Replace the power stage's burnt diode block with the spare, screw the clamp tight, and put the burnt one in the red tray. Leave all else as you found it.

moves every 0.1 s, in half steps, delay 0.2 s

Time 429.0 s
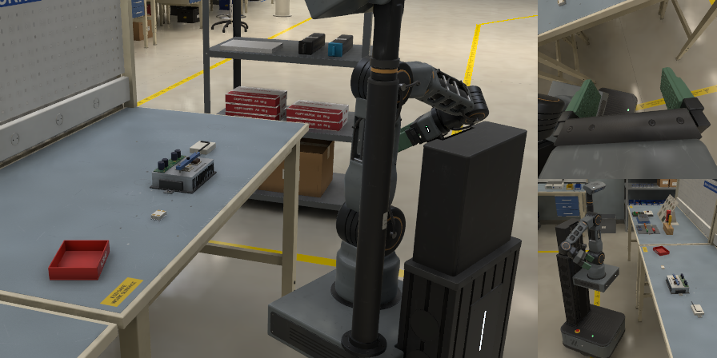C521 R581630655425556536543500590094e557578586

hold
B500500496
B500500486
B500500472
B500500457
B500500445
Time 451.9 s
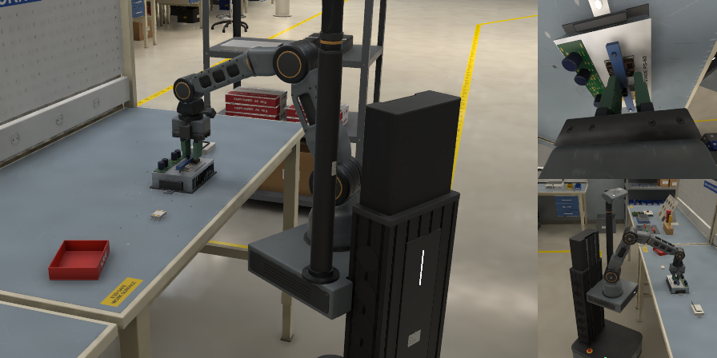C521 R447660706500600500595500469021e518584669

R486502500
R492504501
R498510499
R500514500
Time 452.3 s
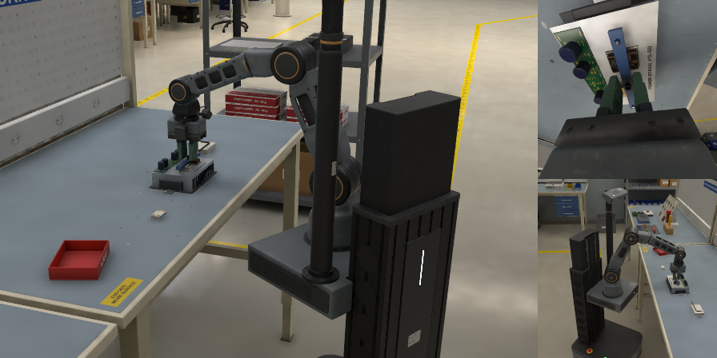C521 R444660704500600500595500469020e516584669

hold
hold
hold
R500500500500500500480
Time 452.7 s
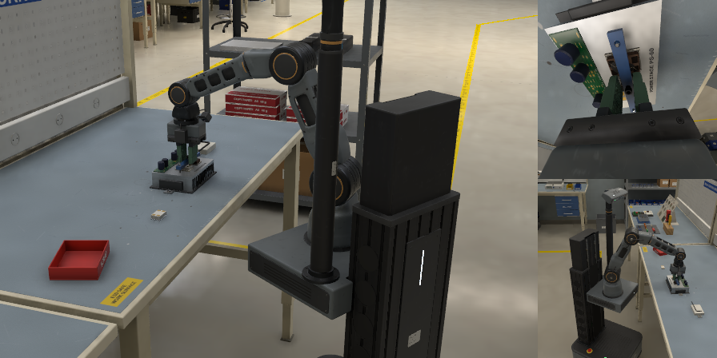C521 R444662704500600500595500469020e515585669

hold
hold
hold
R500498500
R500492500
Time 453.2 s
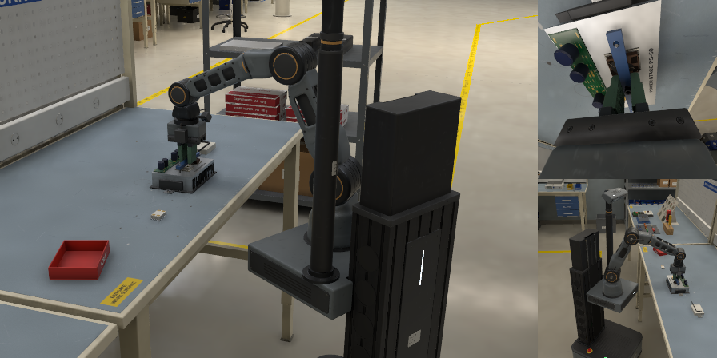C521 R444662704500600500595500469014e515585669

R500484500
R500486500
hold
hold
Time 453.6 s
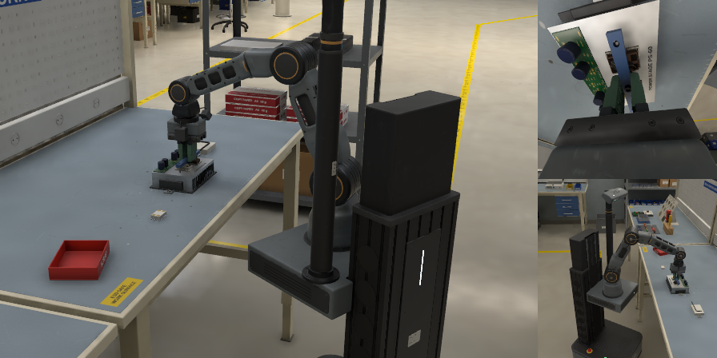C521 R444660704500600500595500469014e516585669

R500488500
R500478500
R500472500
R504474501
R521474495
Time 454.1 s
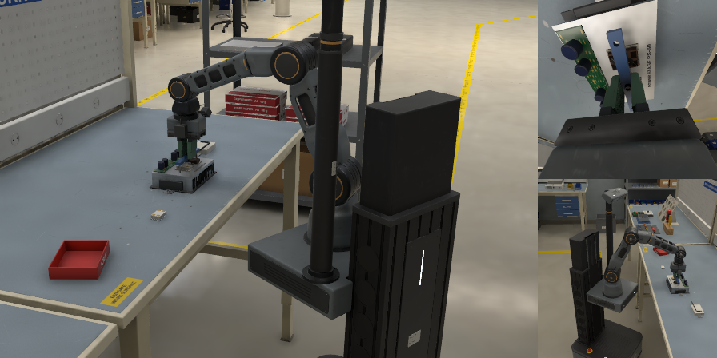C521 R444658704500600500595500469014e517584668

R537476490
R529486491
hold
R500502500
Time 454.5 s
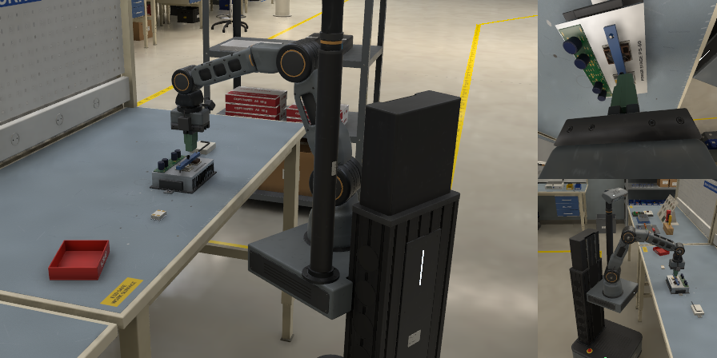C521 R448652703500600500595500469000e521582666

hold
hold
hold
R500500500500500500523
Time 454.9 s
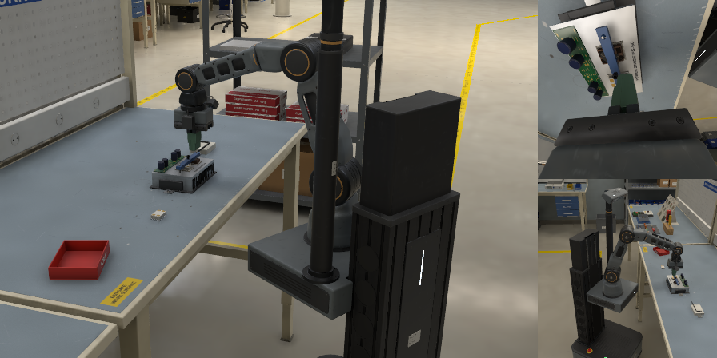C521 R450652703500600500595500469000e522582666

hold
hold
hold
hold
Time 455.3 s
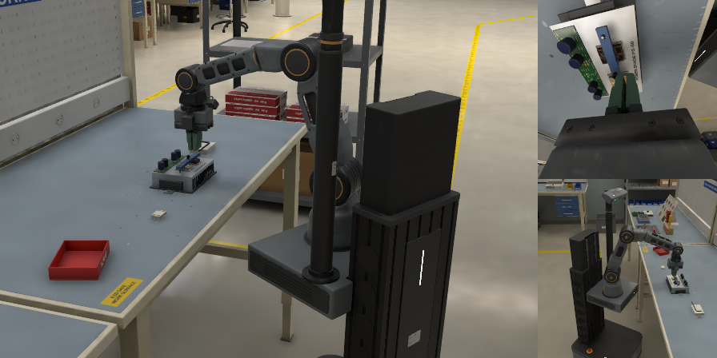C521 R450652703500600500595500469008e522582666

hold
R493504503
R475514507
R469526510
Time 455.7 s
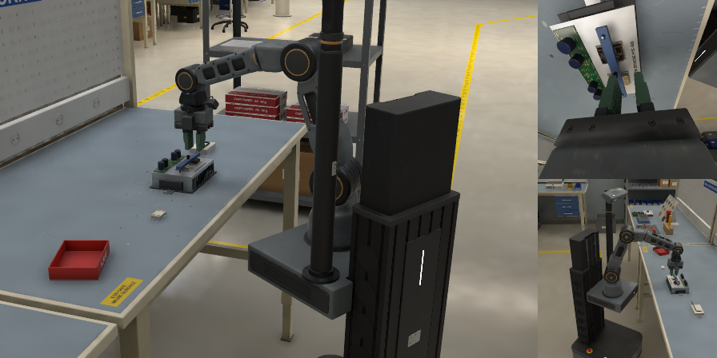C521 R450652703500600500595500469023e522582666

R475538507
R489540502
R497536500
R500524500
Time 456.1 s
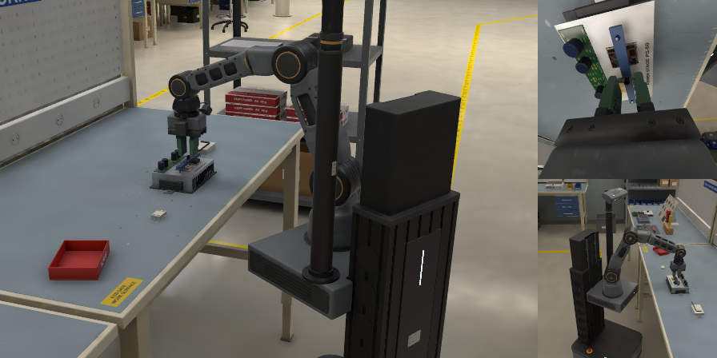C521 R445657704500600500595500469023e517584668

hold
hold
hold
R500500500500500500477
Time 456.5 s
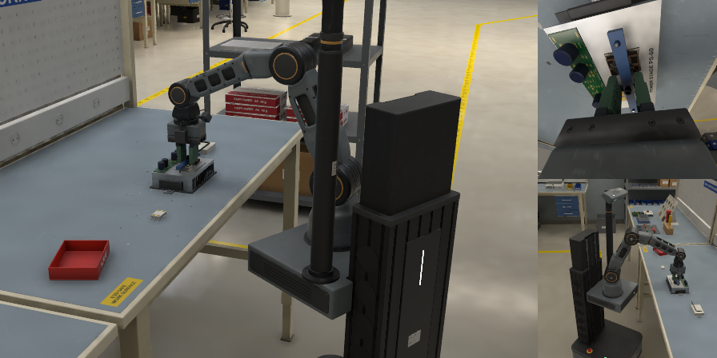C521 R444662704500600500595500469023e515585669

hold
hold
hold
hold
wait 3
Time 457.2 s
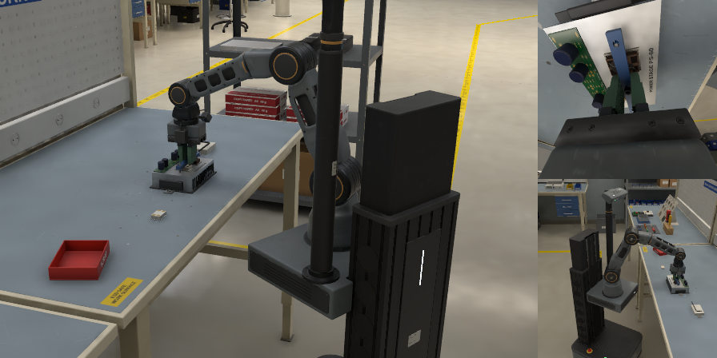C521 R444662704500600500595500469014e516585669

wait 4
R500498500
R500492500
R500488500
R500486500
R500490500
hold
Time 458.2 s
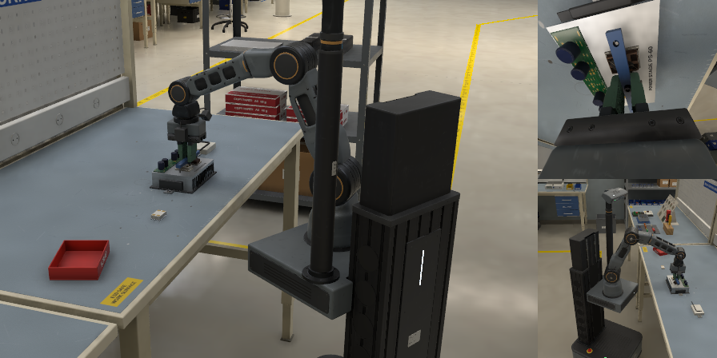C521 R444661704500600500595500469014e516585669

hold
hold
hold
hold
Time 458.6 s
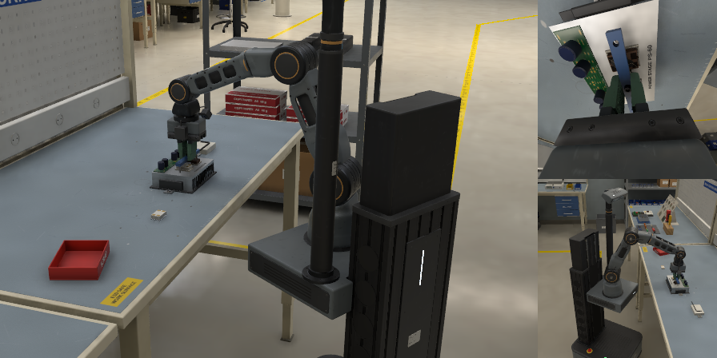C521 R444660704500600500595500469014e516584668

R500490500
R500480500
R500474500
R503472500
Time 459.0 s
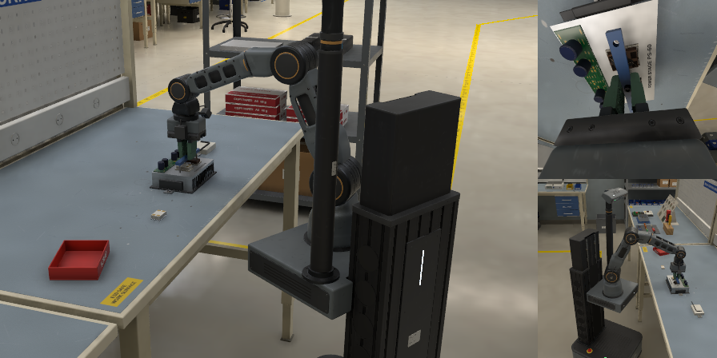C521 R444659704500600500595500469014e516584668

R522472493
R544474487
R570486478
R583502473
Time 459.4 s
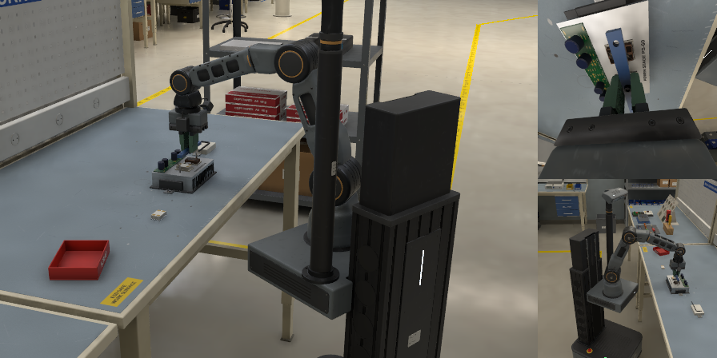C521 R447653703500600500595500469014e519583667

R582526475
R570548478
R541572487
R516582494
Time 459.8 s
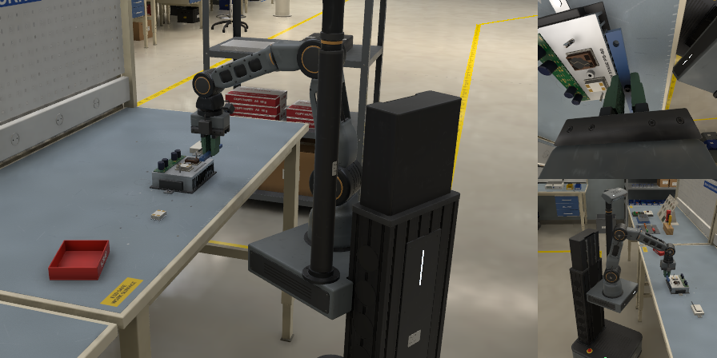C521 R463655698500600500595500469014e532579661

R501574498
R500558500
R500538500
R500526500
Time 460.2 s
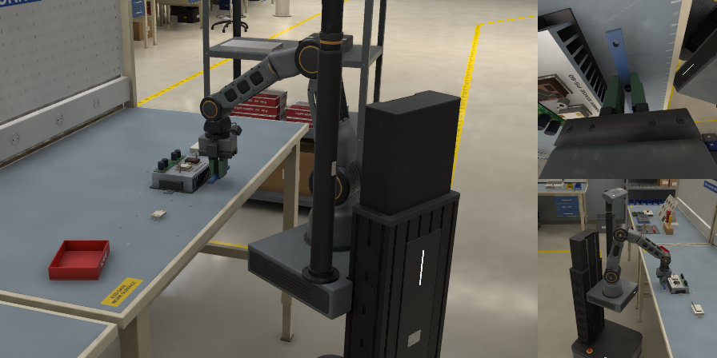C521 R466670697501600500595499469014e531579662

R500512500
hold
R500500500
hold
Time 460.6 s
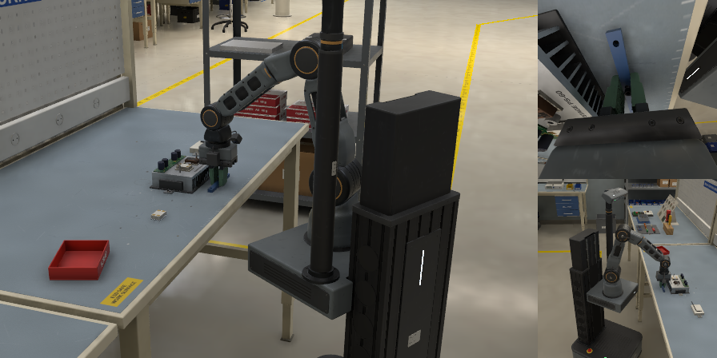C521 R466676697500600500595500469014e528580663

hold
hold
R500498500500498500518
hold
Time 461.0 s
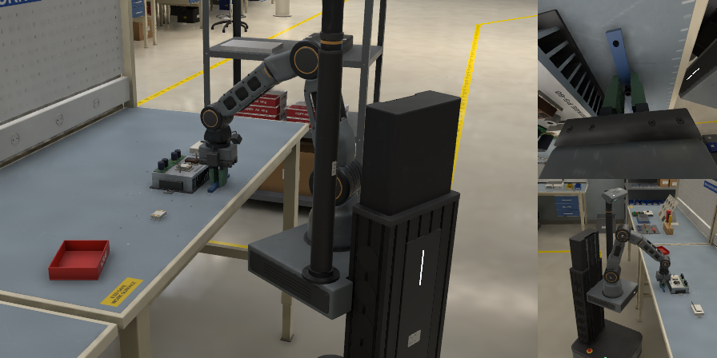C521 R466676697500600500595500469014e528580663

hold
R500500500
hold
hold
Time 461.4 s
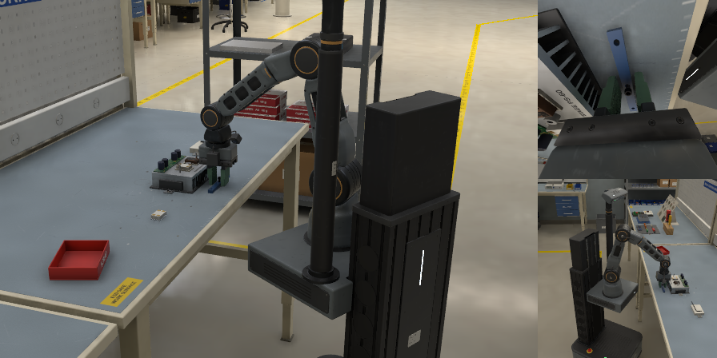C521 R466676697500600500595500470024e528580663

R500488500502500504500
R499456502506502512500
R497430505516496519500
R492424511534482522500
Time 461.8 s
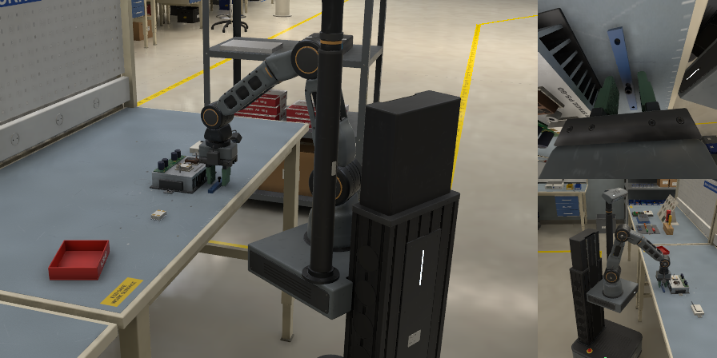C521 R466674697498600501595502469032e529580663

R488438516550468519500
R486452520558460515500
R486464520560458513500
R483472520560454513500
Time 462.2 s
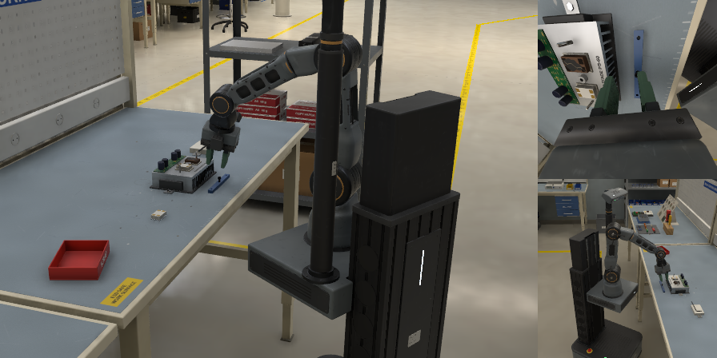C521 R465660700483595526597521487032e542578656

R482474519557452516500
R480474518552448517500
R480476515546446515500
R478478514539440508500
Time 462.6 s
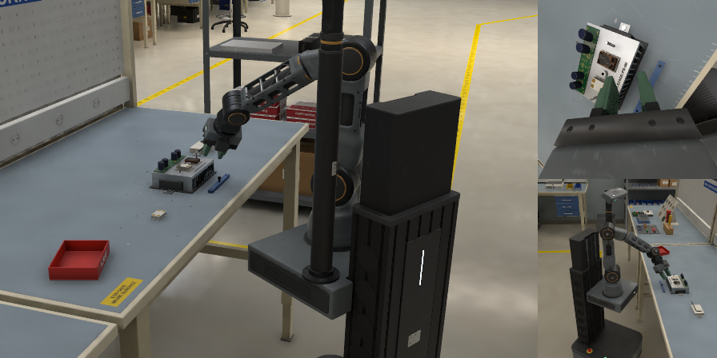C521 R461654704460575553591528529032e551578652

R480482510530442502500
R487488508521456498500
R494492505512470497500
R494494505511478495500
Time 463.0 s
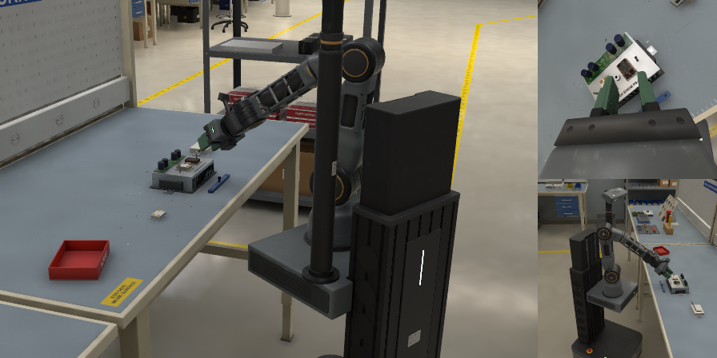C521 R457650706438560550573521565032e555579650

R494492505510478497500
R492492504510478497500
R491494506512476497500
R484498508516464494500
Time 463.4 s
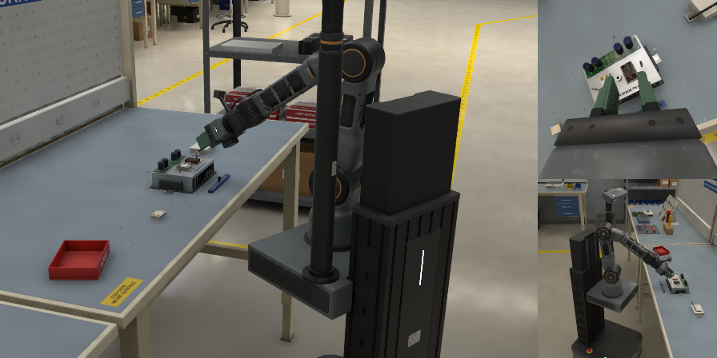C521 R456649707430558543559513579032e554578649

R477504511519456494500
R473518513510466493500
R474526509501484491500
R485520504
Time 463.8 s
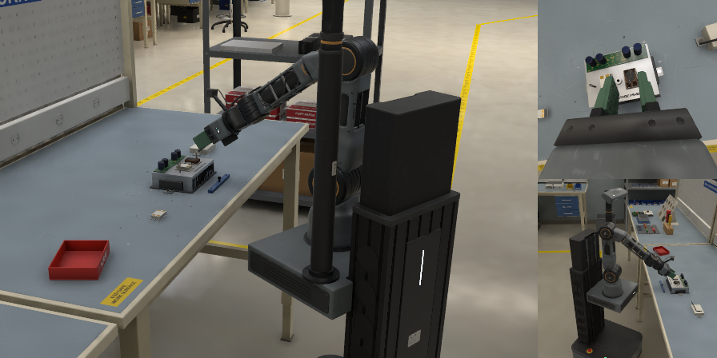C521 R452649709423557529536500593032e550578650

hold
R500500500
hold
hold
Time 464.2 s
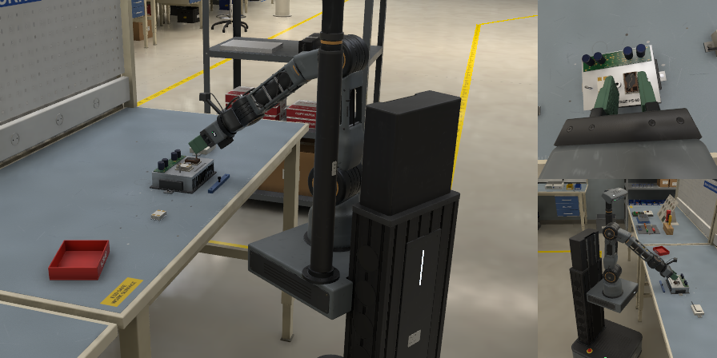C521 R449652710424560526532499595032e545578654

hold
R491518506498498496500
R485536511496498492500
R486542510497500490500
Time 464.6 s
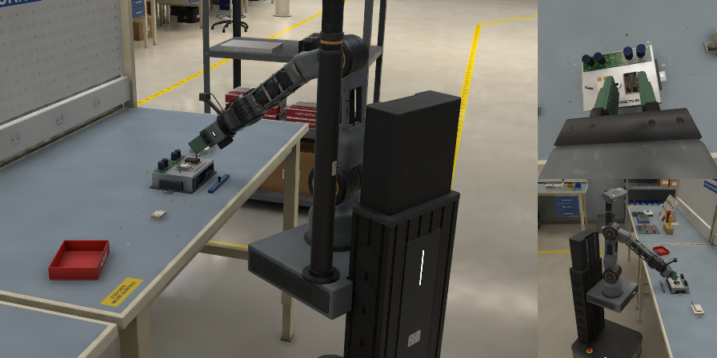C521 R449652710424560526532499595032e545578654

R495534504496500492500
R500518500
hold
R500500500
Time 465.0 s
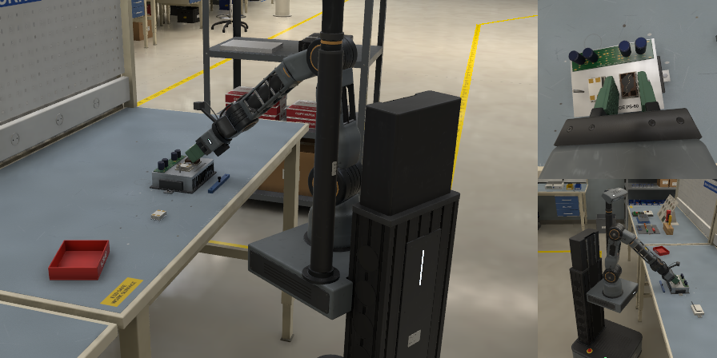C521 R447660712428565524531500595032e538578659

hold
hold
R500500500500500500468
hold
hold
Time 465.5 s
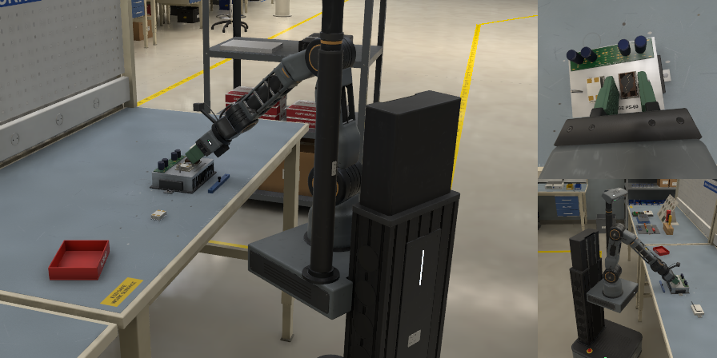C521 R447660712428565523531500595032e538578660

hold
hold
hold
R500494500502500501500
R500466500505500506500
